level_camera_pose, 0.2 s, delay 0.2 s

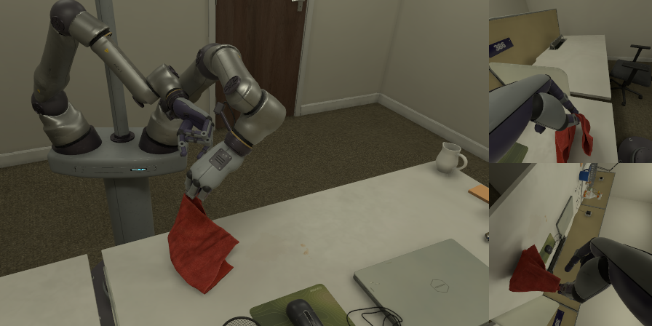R -114 515 879, -9 47 -88, 100 5 -8, 7, tips 16 30 137, 24 72 138, 5 37 98, -11 30 88. L -99 536 737, -36 88 30, 53 -7 84, 0, tips 17 -40 138, 23 -55 138, 5 -32 82, -11 -27 71. Camera 778, 2 53 85, 100 -4 0
R472629470491547412600505492007t500500500i500500500m500500500r500500500 L475634434464588530553493584000t500500500i500500500m500500500r500500500

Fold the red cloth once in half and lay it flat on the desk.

R477634457486547413599505487007 Lt501479492i499518492m500501498
